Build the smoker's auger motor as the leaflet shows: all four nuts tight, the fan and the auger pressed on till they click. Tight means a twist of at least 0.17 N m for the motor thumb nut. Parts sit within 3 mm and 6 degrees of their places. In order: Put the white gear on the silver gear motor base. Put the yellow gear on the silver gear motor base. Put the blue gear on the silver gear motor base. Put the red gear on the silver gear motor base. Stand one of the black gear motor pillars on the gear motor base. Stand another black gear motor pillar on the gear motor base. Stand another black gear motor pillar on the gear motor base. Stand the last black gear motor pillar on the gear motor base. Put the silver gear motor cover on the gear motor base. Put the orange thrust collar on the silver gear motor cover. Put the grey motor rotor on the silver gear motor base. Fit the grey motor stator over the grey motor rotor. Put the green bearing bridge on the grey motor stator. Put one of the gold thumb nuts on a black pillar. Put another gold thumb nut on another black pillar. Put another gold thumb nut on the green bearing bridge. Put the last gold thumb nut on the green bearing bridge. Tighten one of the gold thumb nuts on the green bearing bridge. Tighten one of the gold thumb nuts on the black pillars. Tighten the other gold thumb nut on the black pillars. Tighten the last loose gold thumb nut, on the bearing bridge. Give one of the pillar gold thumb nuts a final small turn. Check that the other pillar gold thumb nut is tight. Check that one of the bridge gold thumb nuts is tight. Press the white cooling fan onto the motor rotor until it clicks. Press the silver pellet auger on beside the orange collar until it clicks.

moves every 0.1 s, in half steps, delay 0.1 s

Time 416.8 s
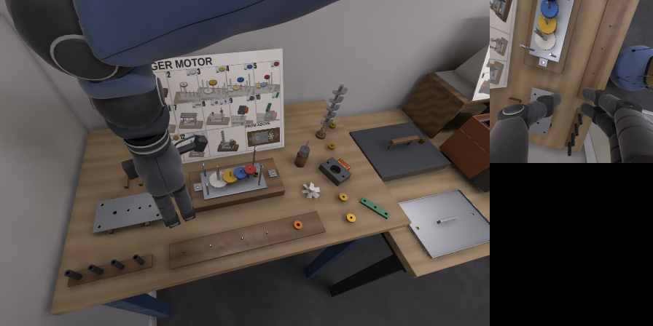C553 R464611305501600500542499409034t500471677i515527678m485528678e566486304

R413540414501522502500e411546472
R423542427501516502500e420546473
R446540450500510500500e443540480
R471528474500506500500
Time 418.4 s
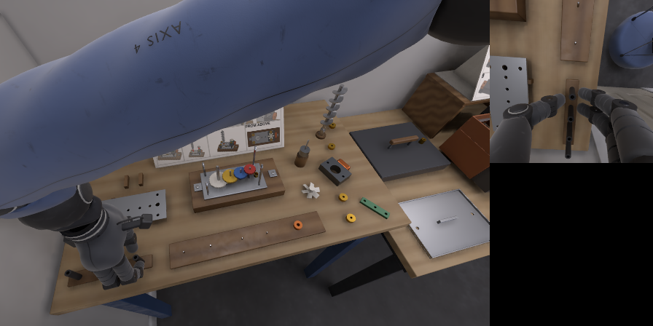C553 R442633285500600500524500403020t500478676i515521678m485521678e541505297

Rt500501500i500499500m500499500
Rt500505499i500496499m500496499
Rt500501502i500497501m500498501
Rt500503501i500497501m500497501
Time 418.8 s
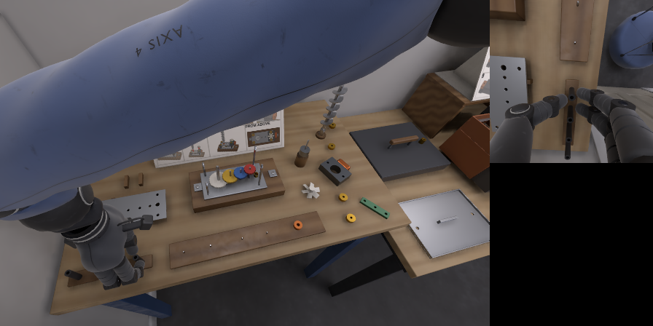C553 R442634284500600500524500403014t500482676i515518677m485518677e541505297

Rt500503501i500497501m500497501
Rt500505500i500495500m500495500
Rt500505500i500494500m500495500
Rt500500499i500499500m500495500
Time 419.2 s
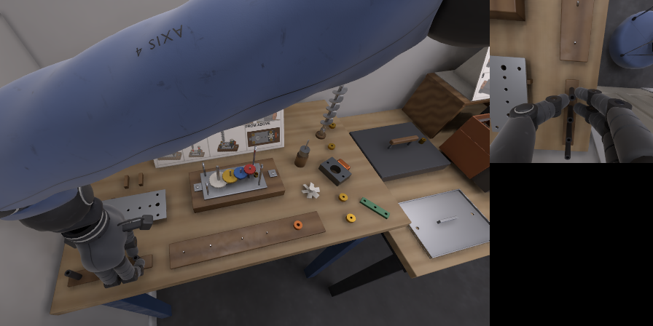C553 R442634284500600500524500403006t500486677i515515679m485514678e541505297

Rt500499499i500500499m500495500
Rt500502499i500497498m500499499
Rt500506498i500494498m500498498
Rt500509497i500492498m500497498
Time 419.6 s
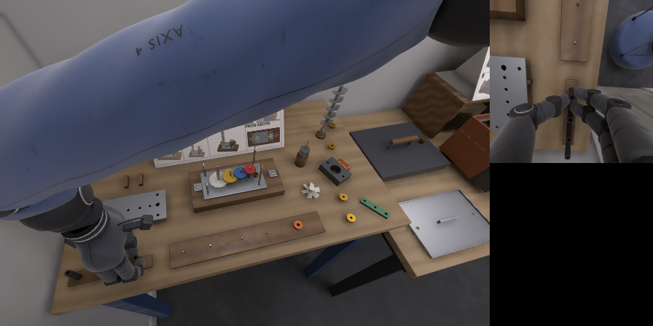C553 R442634284500600500524500403004t500485676i515514678m485509678e541505297

Rt500509497i500491498m500496499
R499496498i500491497m500497499
R499490498i500490496
R499476498
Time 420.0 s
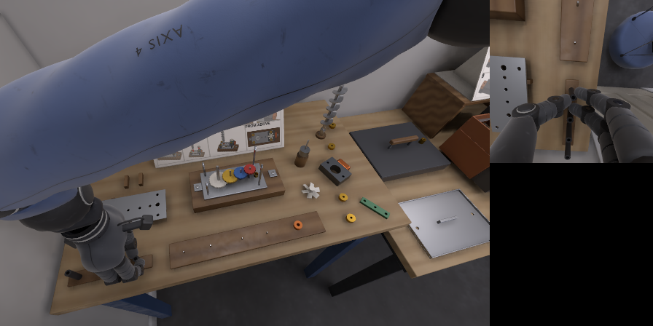C553 R442634284500600500524500403000t500489676i515514679m485506676e541505297

R501458502
R514436526e525462506
R531424554e543452513
R547432580e559454519
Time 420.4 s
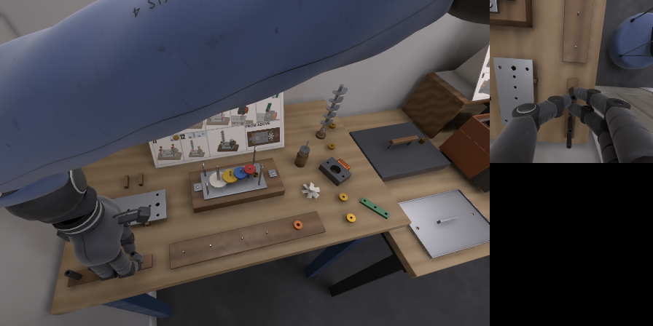C553 R443626287500600500524500403000t500489676i515514679m485505676e544500298

R555448596
R558462603
R556466604
R558472603
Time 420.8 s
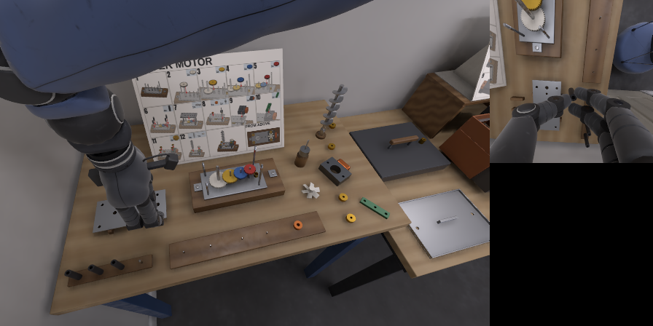C553 R454614307500600500525500403000t500489676i515514679m485505676e557491302

R558476603e548488513
R557482602e543492511
R555486596e533498509
R542496573e521508508
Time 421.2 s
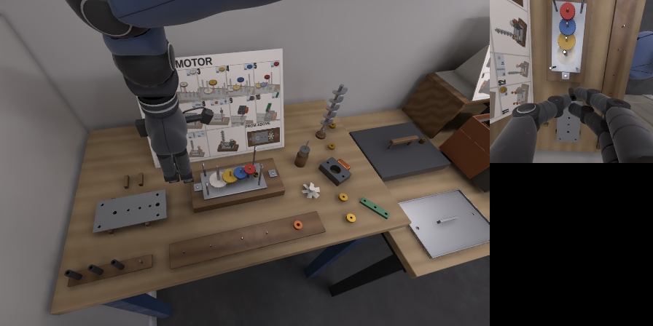C553 R467609330500600499525499403000t500489676i515514679m485505676e569488306

R526502548e509510505
R512502521e501506502
hold
hold
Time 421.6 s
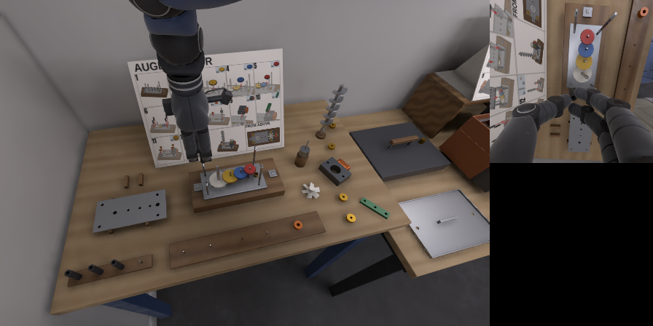C553 R474609342500600499525499403000t500489676i515514679m485505676e573488307

hold
hold
R498500496
R498504496
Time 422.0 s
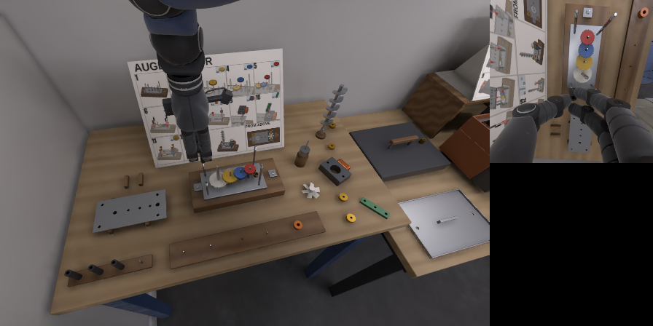C553 R474609342500600500524500403000t500489676i515514679m485505676e573488307

R498508496
R498508496
R498508496
R499508498
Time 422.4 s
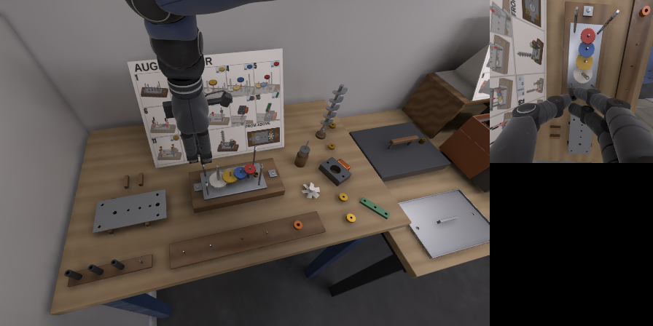C553 R474611341500600500524500403000t500489676i515514679m485505676e572489307

R499506498
hold
hold
hold
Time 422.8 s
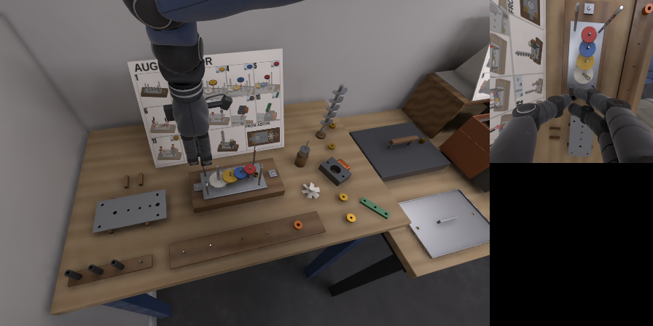C553 R474613342500600500524500403000t500489676i515514679m485505676e572490307

hold
Rt500506498i500489496
hold
R501496497
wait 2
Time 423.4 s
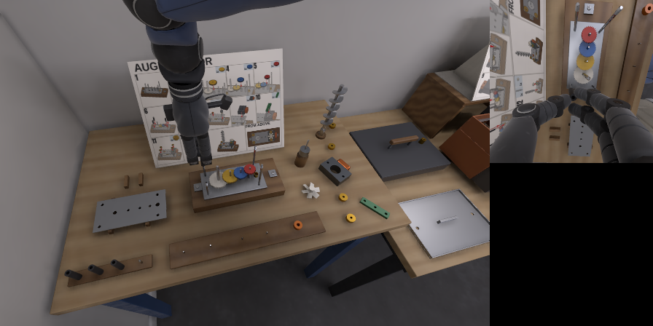C553 R474613342500600500524500403000t500489676i515514679m485505676e572490307

hold
R497512499
R494528501
R496544500
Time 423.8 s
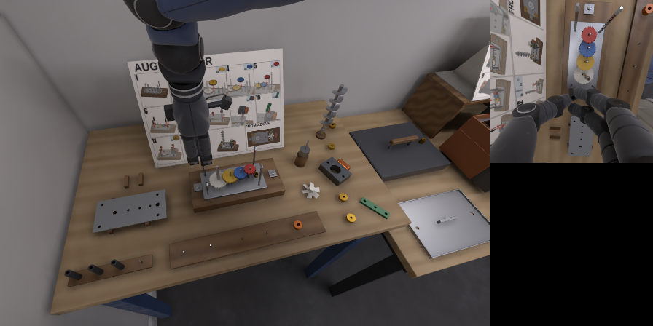C553 R474614342500600500524500403000t500489676i515514679m485505676e572491307

R497548497
R498546496501500502500
R501534497
R501518497
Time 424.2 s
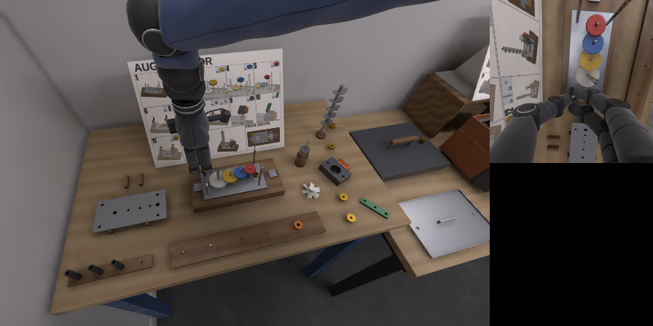C553 R473624342500600500524499403000t500488677i515514679m485505676e570498308

R498504496500500500500
R498498496
hold
Rt500505498i500492497
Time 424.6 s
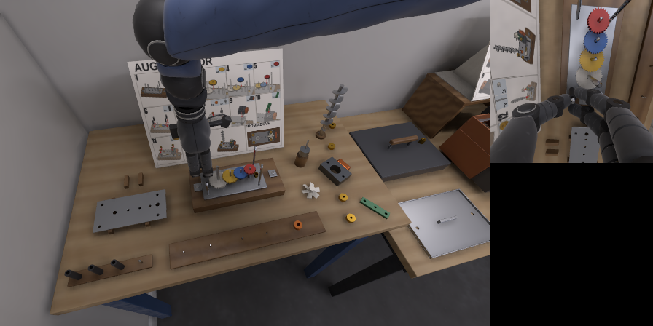C553 R474626342500600499524499403000t500488677i515514679m485505676e570499309

Rt500502499i500497499
R499496498t500499500i500501500m500501500
R499494498t500498500i500502500m500503500
R500492496t500497500i500503500m500504500
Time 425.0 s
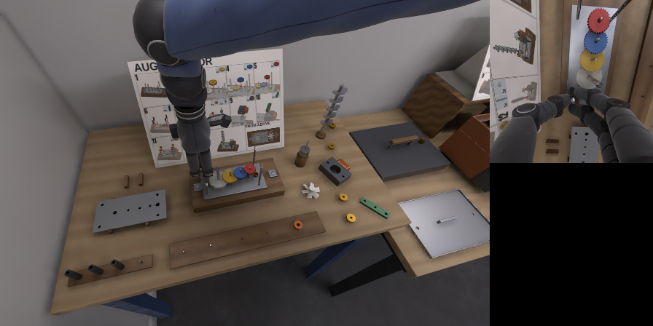C553 R474626342500600499524499403000t500488677i515515679m485506676e570499309

R500480496t500496500i500504500m500505501
R497462493t500493499i500506499m500509501e498480495
R485442476t500494500i500503499m500509502e489468490
R470432452m500508501e478466486
